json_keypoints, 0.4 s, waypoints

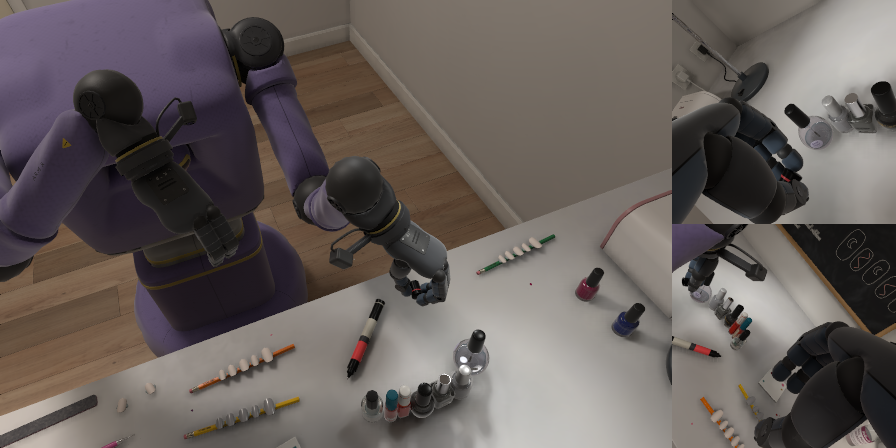R 563 79 997, 6 2 -100, 94 33 6, 36, tips 17 14 106, 26 66 106, 7 66 106. L 671 332 874, 0 0 -100, -65 -76 0, 8, tips 18 -25 105, 26 -49 107, 7 -49 107. Camera 983 118 1474, -61 19 -77, 37 93 -6
{"right": {"points": [556.0, 77.3, 1117.0, 537.2, 70.1, 995.5, 589.8, 88.9, 999.1], "thumb": [16.7, 14.3, 105.6], "index": [26.3, 65.9, 106.2], "middle": [7.2, 65.9, 106.2]}, "left": {"points": [671.2, 331.7, 994.4, 661.8, 320.9, 874.4, 680.3, 342.3, 874.4], "thumb": [18.3, -25.1, 105.4], "index": [26.3, -49.0, 106.5], "middle": [7.2, -49.0, 106.5]}}

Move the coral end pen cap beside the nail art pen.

{"right": {"points": [556.2, 76.9, 1116.8, 537.1, 69.7, 995.3, 590.0, 88.5, 998.9], "thumb": [17.0, 14.9, 105.8], "index": [26.3, 66.1, 106.2], "middle": [7.2, 66.1, 106.2]}, "left": {"points": [635.2, 248.3, 985.5, 626.3, 243.4, 865.5, 644.1, 252.5, 865.5], "thumb": [16.4, -36.2, 102.3], "index": [26.3, -41.7, 103.2], "middle": [7.2, -44.8, 105.2]}}
